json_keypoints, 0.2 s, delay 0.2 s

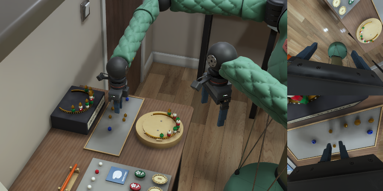R 821 -189 864, -1 0 -100, -55 -84 0, 24. L 608 206 1121, 0 0 -100, 0 -100 0, 110. Base. Camera 1145 1067 1948, -26 -74 -62, -95 31 3
{"right": {"points": [822.3, -189.1, 984.2, 833.5, -170.6, 864.1, 809.2, -207.6, 864.3]}, "left": {"points": [607.8, 206.0, 1240.7, 607.6, 141.1, 1120.7, 607.6, 271.1, 1120.8]}, "base": [0.0, 0.0, 0.000]}

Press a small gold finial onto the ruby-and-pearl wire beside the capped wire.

{"right": {"points": [855.8, -201.9, 970.1, 867.7, -183.6, 850.0, 843.5, -220.7, 850.1]}, "left": {"points": [608.0, 206.0, 1240.4, 607.8, 141.0, 1120.4, 607.8, 271.0, 1120.4]}, "base": [0.3, 0.1, 0.000]}
